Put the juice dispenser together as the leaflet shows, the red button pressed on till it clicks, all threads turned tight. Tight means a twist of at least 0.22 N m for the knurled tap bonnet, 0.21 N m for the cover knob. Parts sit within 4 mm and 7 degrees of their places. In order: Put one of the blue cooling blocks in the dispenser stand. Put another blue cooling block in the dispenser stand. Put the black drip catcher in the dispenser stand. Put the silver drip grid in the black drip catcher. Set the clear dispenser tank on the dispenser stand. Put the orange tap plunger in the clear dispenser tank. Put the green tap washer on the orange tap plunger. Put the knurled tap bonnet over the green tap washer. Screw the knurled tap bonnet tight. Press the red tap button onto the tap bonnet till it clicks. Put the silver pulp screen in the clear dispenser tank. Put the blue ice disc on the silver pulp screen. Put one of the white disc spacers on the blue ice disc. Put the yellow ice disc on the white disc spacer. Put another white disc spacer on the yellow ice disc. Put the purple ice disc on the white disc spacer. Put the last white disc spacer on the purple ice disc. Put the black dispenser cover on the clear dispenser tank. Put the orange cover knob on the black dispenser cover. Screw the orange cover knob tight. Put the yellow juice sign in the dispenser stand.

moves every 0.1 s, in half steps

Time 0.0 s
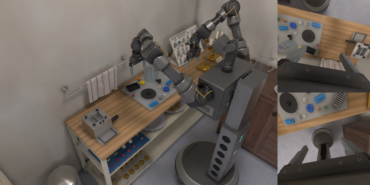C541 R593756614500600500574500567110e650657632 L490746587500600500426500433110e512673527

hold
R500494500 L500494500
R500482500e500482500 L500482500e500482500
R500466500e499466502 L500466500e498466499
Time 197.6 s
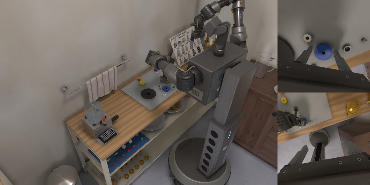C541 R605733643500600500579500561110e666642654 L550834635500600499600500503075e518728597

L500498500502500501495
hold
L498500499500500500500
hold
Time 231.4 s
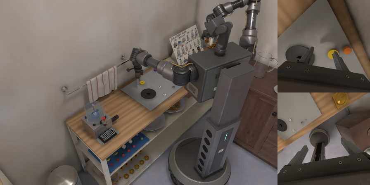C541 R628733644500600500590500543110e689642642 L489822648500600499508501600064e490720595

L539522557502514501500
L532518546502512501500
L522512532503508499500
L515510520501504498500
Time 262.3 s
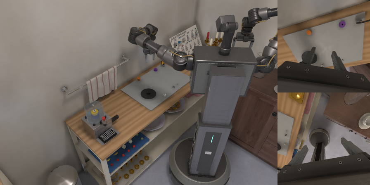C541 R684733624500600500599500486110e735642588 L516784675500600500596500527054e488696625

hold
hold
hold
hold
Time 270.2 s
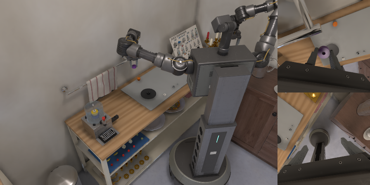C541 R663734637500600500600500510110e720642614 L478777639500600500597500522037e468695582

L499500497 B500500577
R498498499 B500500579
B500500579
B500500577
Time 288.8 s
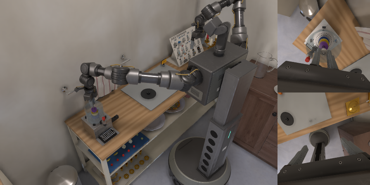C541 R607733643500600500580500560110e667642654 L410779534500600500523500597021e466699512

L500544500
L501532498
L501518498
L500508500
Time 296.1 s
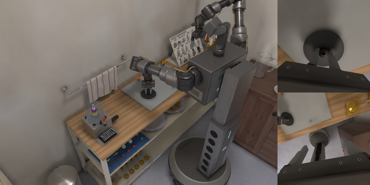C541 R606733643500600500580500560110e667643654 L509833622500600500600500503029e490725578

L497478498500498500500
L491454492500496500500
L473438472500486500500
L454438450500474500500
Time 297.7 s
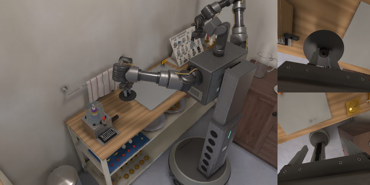C541 R606734643500600500580500560110e667643654 L466793575500600500564500577029e466700519

L435450428500464500500
L435452428499464502500
L434452429497464501500
L434452429498464499500e510478446
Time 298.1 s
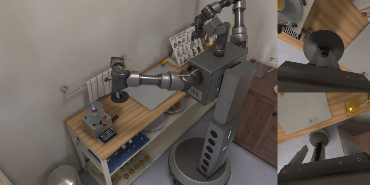C541 R606733643500600500580500560110e667643654 L452783560500600500541500591029e467698504

L436450430500462500500e512472453
L438452432499464502500e512480457
L441454434499466502500e510488468
L444458440499468502500e510478478
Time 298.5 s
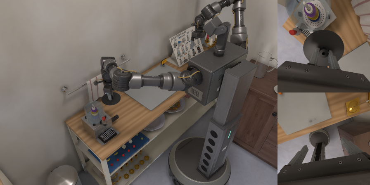C541 R606733643500600500580500560110e667642654 L441774547501600500518500598029e469694494

L452466449499474502500e508476488
L462470460499480502500e506478494
L473478472499486502500e504482501
L483486482500490500500
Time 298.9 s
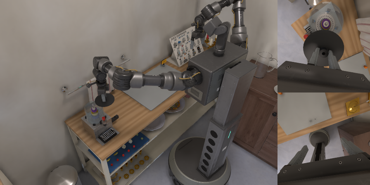C541 R606733643500600500580500560110e667642654 L431767536500600500499500600029e471689492

L492492490
hold
L500500500497500501500
hold
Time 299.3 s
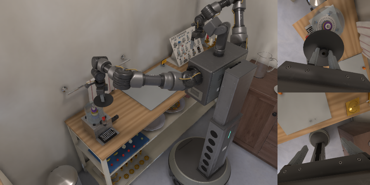C541 R606733643500600500580500560110e667642654 L429766535500600500497500600029e471689492

L502500501500500500500
hold
L500498500
hold
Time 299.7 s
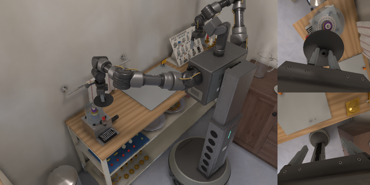C541 R606733643500600500580500560110e667642654 L430766535500600500497500600029e471689492

hold
hold
L478502500
L455504499
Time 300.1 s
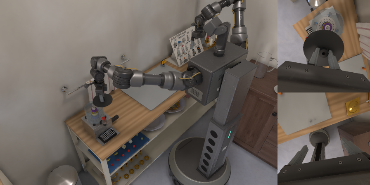C541 R606733643500600500580500560110e667642654 L428766535500600500497500600029e471689493

L439506498
L433508499
L436506498
L446504498
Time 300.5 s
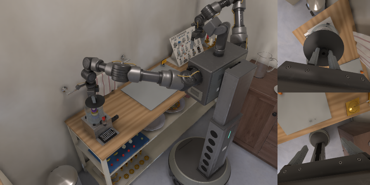C541 R606733643500600500580500560110e667642654 L413768534501600500497500600029e468689507

L465508498
L481512499
L494514498
L498514499
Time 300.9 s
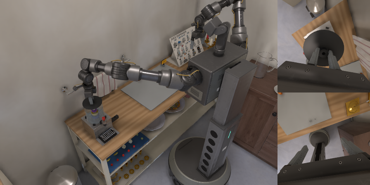C541 R606733643500600500580500560110e667642654 L410770534500600500497500600029e467692514

L501514498
L502512501
L502508501
hold
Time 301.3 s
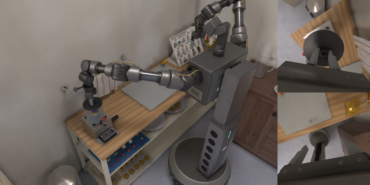C541 R606733643500600500580500560110e667642654 L410773534500600500497500600029e467694513

hold
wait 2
L500514500
L500530500
L500534500
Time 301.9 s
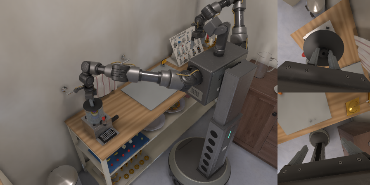C541 R606733643500600500580500560110e667642654 L410776534500600500497500600029e467695513

L500532500
L501522498
L501514498
L502504501
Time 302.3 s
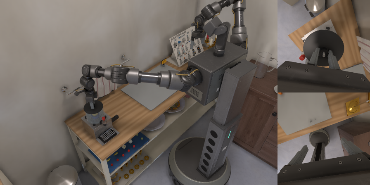C541 R606733643500600500580500560110e667642654 L410781534500600500497500600029e466698512

hold
hold
hold
L500500500500500500510
hold
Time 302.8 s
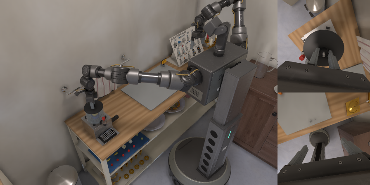C541 R606733643500600500580500560110e667642654 L410781534500600500497500600033e466698512

hold
L500500500
L500486500
L500462500
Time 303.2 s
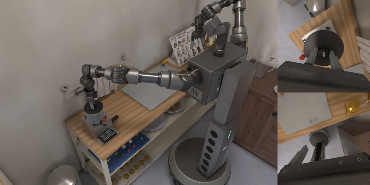C541 R606733643500600500580500560110e667642654 L410779534500600500497500600039e466698512

L513448509500494500508
L536450522500484500500
L558478536498474499500
L575516546498466499500
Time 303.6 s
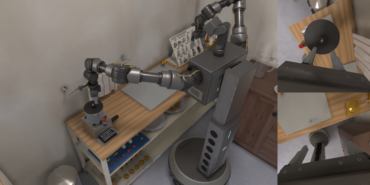C541 R607733643500600500580500560110e667642654 L418772540500600500483500599047e468692507

L582544553500464500500
L584554554500462500500
L586554555500460500500
L586552555501460498500
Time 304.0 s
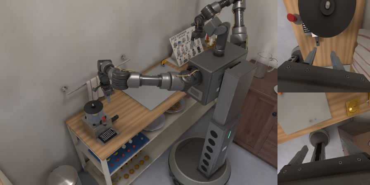C541 R606733643500600500580500560110e667642654 L436783551499600499456500590047e467698502

L584558551501464498500
L569566544501470498500
L553572533501478498500e494524523
L531568518501486498500
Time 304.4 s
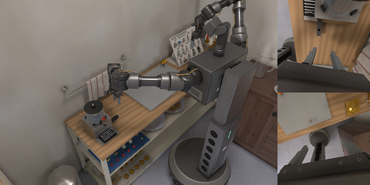C541 R606734643500600500580500560110e667642654 L449797560500600500440500580047e466703506

L516554508500492500500
L506538502
L502522501
hold
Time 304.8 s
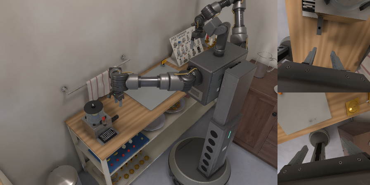C541 R606733643500600500580500560110e667642654 L451804560500600499438500578047e465707508

hold
hold
B500500496
B500500485
B500500469
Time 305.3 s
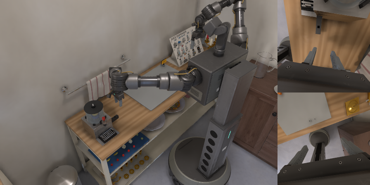C541 R608733643500600500581500559110e669642653 L451804563500600500439500579047e465707511

R503500502 L502498504 B500500453
L504498505 B500500441
R506500502 L504498505 B500500433
R504500501 B500500430
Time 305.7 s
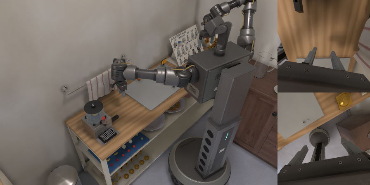C541 R626733645500600500590500545110e687642644 L457804591500600500453500588047e462707537

B500500432
B500500438
B500500447
R498500499 B500500459
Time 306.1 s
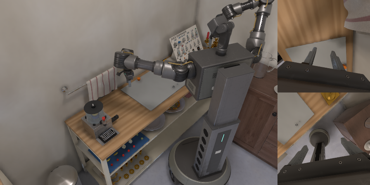C541 R646733642500600500596500527110e706643630 L470804621500600499470500595047e465707568

L499500497 B500500475
R497500498 L498500496
R494498498 L496500495
hold
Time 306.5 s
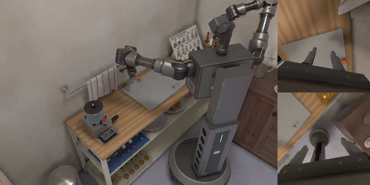C541 R650733641500600500597500523110e710643626 L474804628500600499475500597047e466707574

hold
L502500501
hold
hold
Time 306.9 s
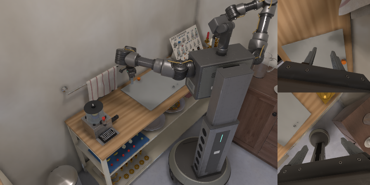C541 R650733641500600500597500523110e709642626 L474804627500600500474500597047e466707574

R500500500
hold
hold
L515508517500492500500
